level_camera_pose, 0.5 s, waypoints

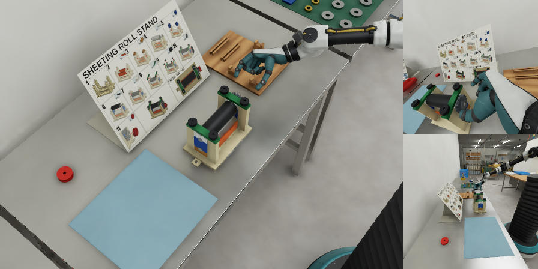R 139 1079 960, -55 52 -65, -77 -1 64, 45, tips 15 5 124, 15 88 125, 6 44 74, -10 40 66, -22 39 60. Base. Camera 1233, 0 82 57, 100 0 0
R535770490445552435423499564045t500500500i500500500m500500500r500500500l500500500 B500500500

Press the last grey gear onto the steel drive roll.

R536769490445552434423498563045l501500500 B522499475
